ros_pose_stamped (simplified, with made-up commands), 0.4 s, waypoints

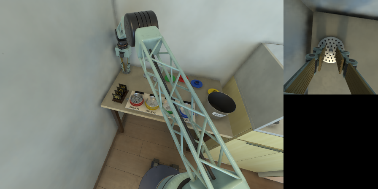R 881 618 32, 0 0 -100, 0 -100 0, 32. Base. Camera 52 230 758, 60 16 -79, 26 -97 0
pose: {position: {x: 0.8808, y: 0.6182, z: 0.0324}, orientation: {x: 1.000, y: 0.000, z: 0.001, w: 0.000}}
gripper: {position: 0.0317}
base: {forward: 0.0000, left: 0.0000, turn_left: 0.000}

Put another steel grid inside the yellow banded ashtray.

pose: {position: {x: 0.8809, y: 0.6184, z: 0.0323}, orientation: {x: 1.000, y: 0.000, z: 0.001, w: 0.000}}
gripper: {position: 0.0000}
